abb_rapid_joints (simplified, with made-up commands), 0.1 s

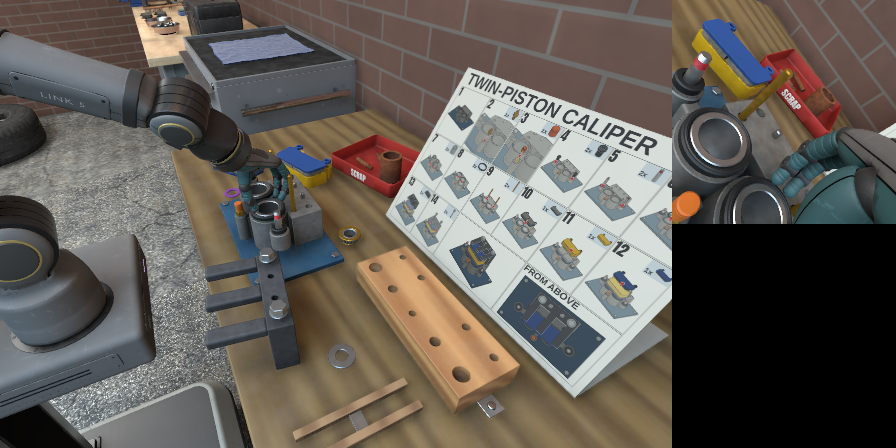R joints -9 -13 -23 127 26 37 -52, 418 -31 99, 0 0 -100, 94 34 0, 37, tips 13 16 104, 20 66 105, 5 66 104. Torso joints 453. Base. Camera 305 -563 457, 32 72 -62, 90 -43 -3
MoveAbsJ [-8.8,-13.3,-23.2,127.0,25.9,36.9,-52.1], v10, fine, tool0;
g_MoveTo 37.2;
Set_thumb [13.0,16.3,104.2];
Set_index [19.8,66.0,105.1];
Set_middle [5.2,66.2,104.5];
Set_torso [453.4];
Set_base [0.0,0.0,0.0];

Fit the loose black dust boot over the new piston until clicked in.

MoveAbsJ [-8.9,-13.0,-23.4,127.2,26.3,36.6,-52.7], v20, fine, tool0;
g_MoveTo 42.9;
Set_thumb [12.9,11.5,105.1];
Set_index [20.6,67.3,105.6];
Set_middle [5.2,67.3,105.4];
Set_base [0.0,-0.1,0.0];
